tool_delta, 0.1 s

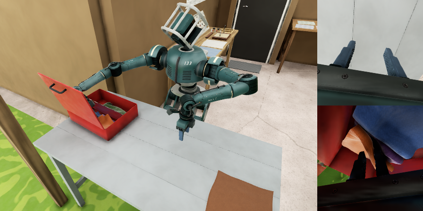R -419 778 902, 55 74 -39, -8 51 86, 19. L 119 714 688, -1 100 1, 54 0 84, 60. Base. Camera 833, -1 60 80, 100 2 0

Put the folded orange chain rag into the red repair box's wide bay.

R500500496499500500505 L500500500 B500500500
